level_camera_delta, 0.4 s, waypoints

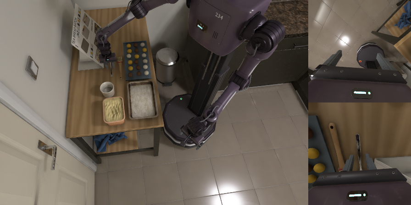R -316 1181 961, 0 100 0, -99 0 -15, 35. L 204 1089 368, 1 100 0, -68 0 73, 110. Base. Camera 2014, 1 87 49, 100 -1 0

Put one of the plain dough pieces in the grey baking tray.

R556473490494523494509 L501500500 B500500500
